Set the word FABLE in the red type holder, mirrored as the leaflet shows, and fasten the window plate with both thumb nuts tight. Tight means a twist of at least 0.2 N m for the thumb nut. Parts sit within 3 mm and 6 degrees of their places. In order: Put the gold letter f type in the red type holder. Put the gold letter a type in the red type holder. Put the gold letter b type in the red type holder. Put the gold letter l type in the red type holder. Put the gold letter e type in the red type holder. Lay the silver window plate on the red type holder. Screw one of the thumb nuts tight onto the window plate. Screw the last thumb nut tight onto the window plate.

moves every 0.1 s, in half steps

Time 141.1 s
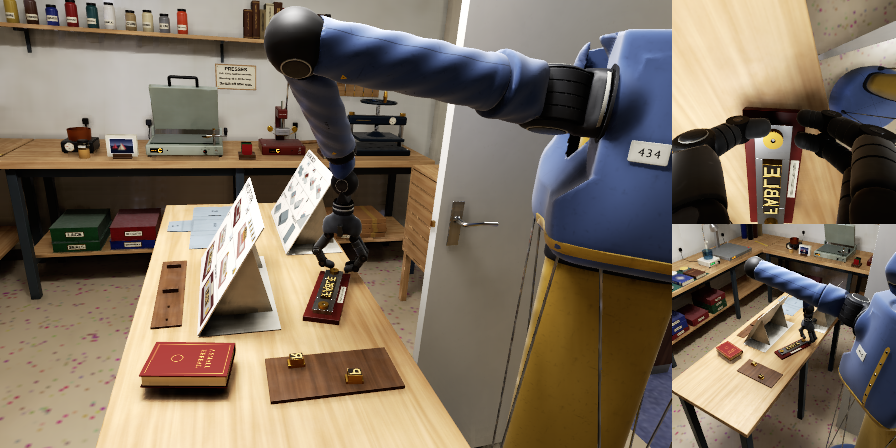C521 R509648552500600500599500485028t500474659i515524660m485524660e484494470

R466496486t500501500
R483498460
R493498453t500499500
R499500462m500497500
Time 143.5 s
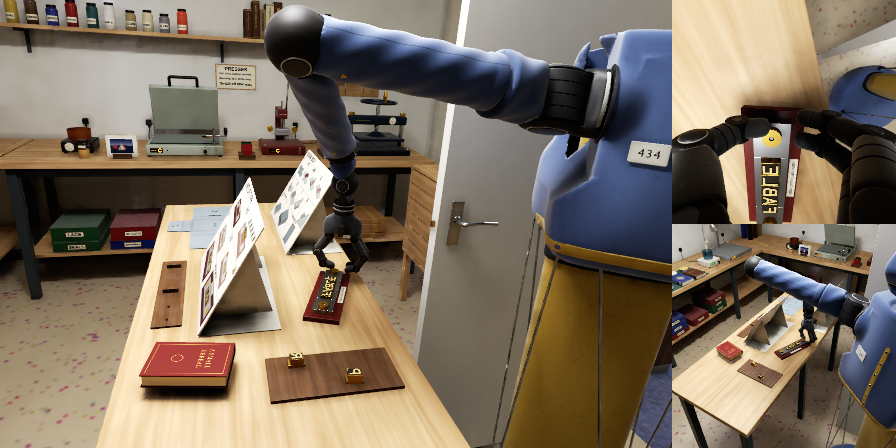C521 R511648551500600500599500485029t500473659i515524660m485524660e484494470

hold
Rt500501500
R497498503t500499500
R477498511
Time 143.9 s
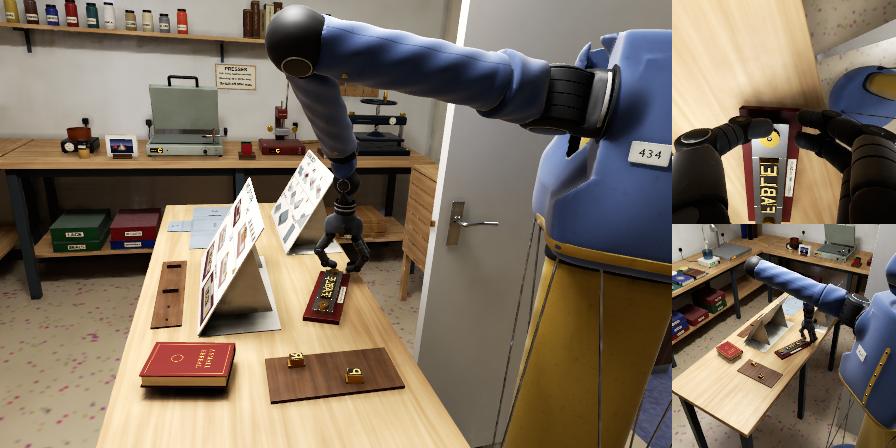C521 R511647551500600500599500485026t500476658i515524660m485524660e484494470

R460498514
R467498490
R484498462
R493498451
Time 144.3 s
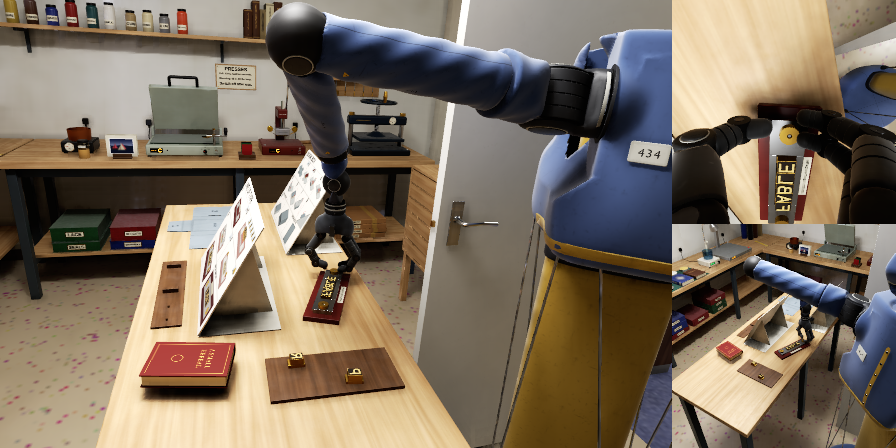C521 R504647549501600500599499485029t500475658i515524660m485527661e485493466

R499498459
R518498473
R533498487
R524498513
